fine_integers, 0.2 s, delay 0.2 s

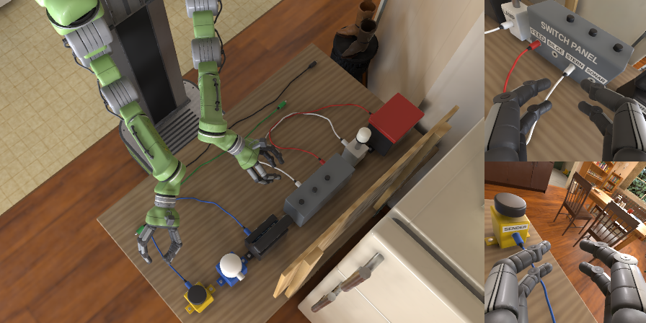R 614 -444 121, 57 -72 -39, -56 -69 45, 40, tips 18 -28 147, 18 28 146, -18 28 146, -18 -28 146. L 643 -4 94, 69 37 -62, 58 -80 17, 40, tips 19 28 146, 18 -28 147, -18 -28 146, -18 28 147. Base. Camera 982 -426 1469, -29 25 -92, 68 74 -2
61396,-44419,12104,21086,-4127,10863,3956,1814,-2751,14674,1842,2805,14650,-1842,2825,14632,-1842,-2788,14633,64345,-412,9391,-25586,-9482,-13010,4020,1869,2818,14650,1842,-2802,14665,-1842,-2773,14648,-1842,2799,14656,0,0,0

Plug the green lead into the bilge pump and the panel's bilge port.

57772,-44787,12068,20380,-7722,10380,3982,1812,-2760,14673,1842,2809,14654,-1842,2827,14635,-1842,-2772,14627,60515,6625,9101,-23104,-12128,-11694,4056,1873,2851,14638,1842,-2870,14654,-1842,-2807,14656,-1842,2883,14637,0,3,1
